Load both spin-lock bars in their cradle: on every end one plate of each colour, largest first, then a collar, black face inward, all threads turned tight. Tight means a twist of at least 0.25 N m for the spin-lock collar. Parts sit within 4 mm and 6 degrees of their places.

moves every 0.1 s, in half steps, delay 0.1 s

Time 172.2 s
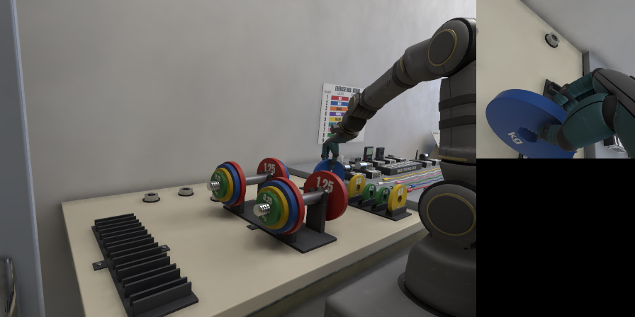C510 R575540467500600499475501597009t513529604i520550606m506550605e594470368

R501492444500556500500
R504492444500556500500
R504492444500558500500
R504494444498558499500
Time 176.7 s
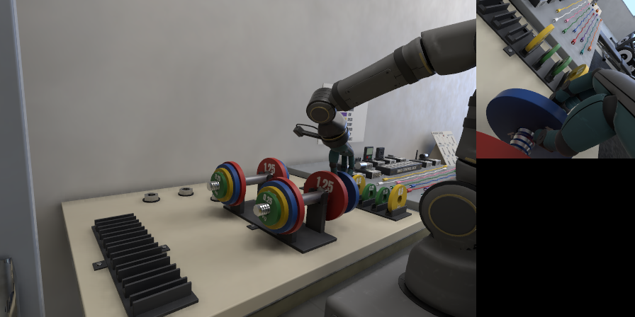C510 R569541426503600502580497559021t513522604i520556606m505556605e599470353

R502472501m500499500
R502446504499496502500t500499500i500500499m500501500
R509444509493476510500i500501500
R518462516485454517500t499497500i500503500m500502500e546510464
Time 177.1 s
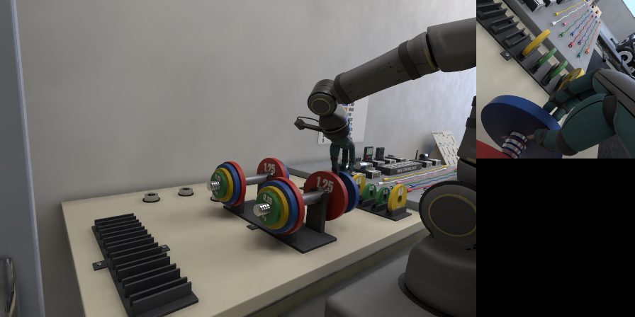C510 R569535427502600501579498561020t513523604i520555605m505556606e600470352

R528482520481436523500m500502499e556514464
R528498523477426528500i500502500
R525510523478422531500t500498500i500502500m500502500
R520518520478420531500t500498500i500502500m500502500
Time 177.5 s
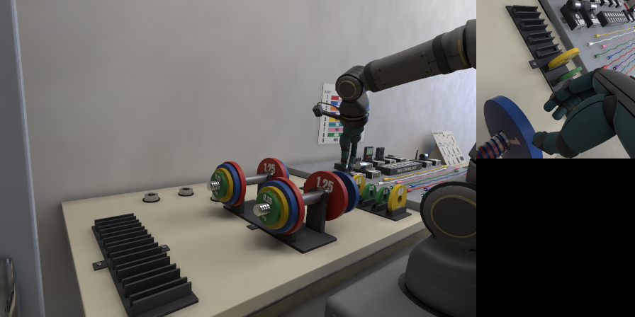C510 R573532429489599487549517586025t512520604i520558605m505558605e608472346

R514530515478420531500
R505540511478420531500i500502500m500502500
R500548507478420531500t500499500i500501500m500501500
R495552504479422529500e498492568
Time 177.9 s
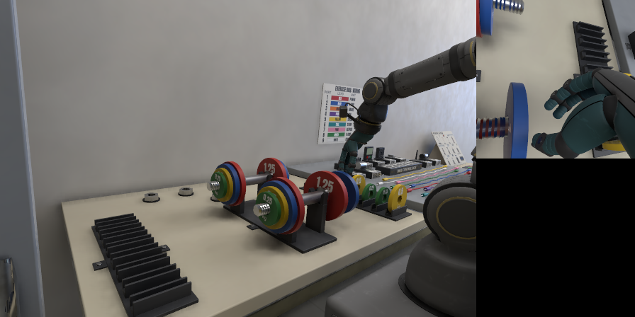C510 R575538431482592465497535594029t512519604i520560605m505560605e614473349

R493550500485440521500
R487548493491462513500
R481532486495482506500
R472518480
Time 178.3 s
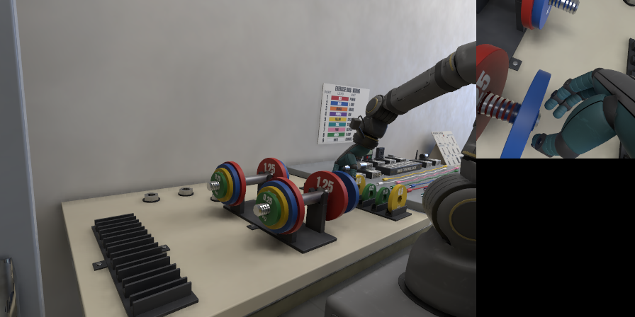C510 R573547430486586451462541583029t512518604i520560605m505560605e612471360

R466506475
R463502473
R463500473t502500500
R466500475
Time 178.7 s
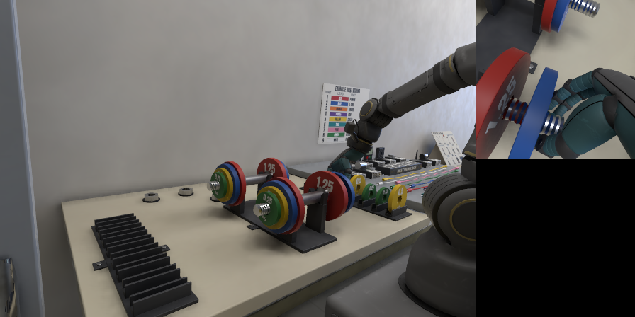C510 R567548425486586450460541582030t511518604i520560605m505561605e613472359

R476500482
hold
Rt502499500
hold
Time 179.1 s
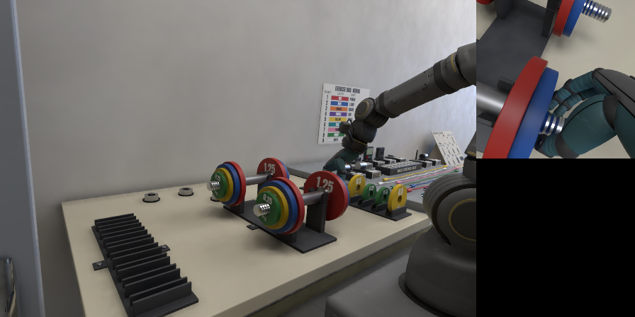C510 R564548423486586451460541582030t512518604i520560605m505561605e614472358

hold
R511478508t503499501m500499500
R530460519502500501500t502502501i500497500
R566456538511496498500t501504499m500497499
R598468549522490496500t500510498i499495499m500494498
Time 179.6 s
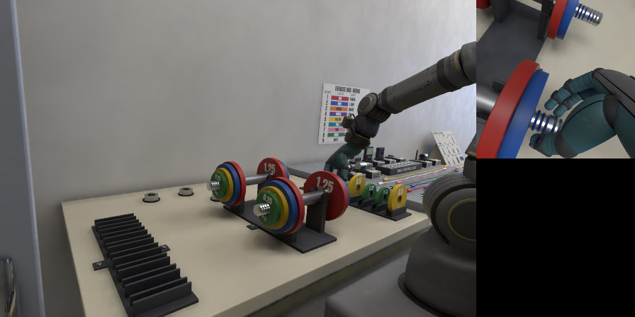C510 R569543426486587452459539583028t514519605i520559605m505561605e616472357

R621482555531484495500t499510498i500495499m500493499e539516484
R633492559536482494500t500509498m500495499e546518484
R639496561537482493500t499497501i501500500m500500501e547522490
R640498562539482491500t500500501i500499500m500500501e547524492
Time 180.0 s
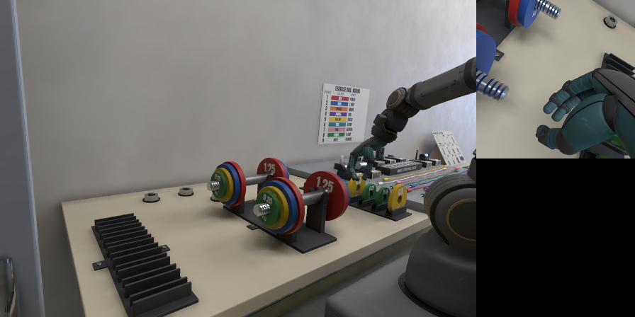C510 R589541435492594468453525585013t514529603i520554605m505555604e621475355

R639504561539482491500t500508498i499495499m500496499e554530497
R632510556537482493500t500501500i499500500m500499500
R613512549534486495500t499495501i500502501m500501501
R586512538526488494500t499492502
